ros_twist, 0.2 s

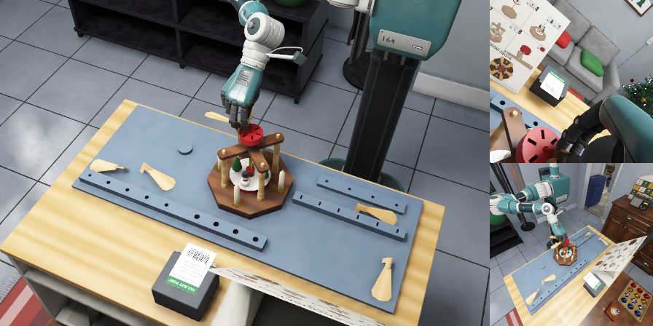R 491 -276 1045, 14 -3 -99, 99 -5 14, 0, tips 15 41 125, 25 53 126, 5 55 125, -10 43 56, -22 42 50. Base. Camera 1282 65 1948, -58 -25 -78, -40 92 1

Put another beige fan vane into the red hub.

twist: {linear: {x: 0.003, y: -0.004, z: -0.022}, angular: {x: 0.09, y: 0.05, z: 0.03}}
gripper: {position: 0.000}
thumb: {thumb_x: 0.000, thumb_y: 0.000, thumb_z: 0.000}
index: {index_x: 0.000, index_y: 0.000, index_z: 0.000}
middle: {middle_x: 0.000, middle_y: 0.000, middle_z: 0.000}
ring: {ring_x: 0.000, ring_y: 0.000, ring_z: 0.000}
little: {little_x: 0.000, little_y: 0.000, little_z: 0.000}
cmd_vel: {linear: {x: 0.000, y: 0.000}, angular: {z: 0.00}}
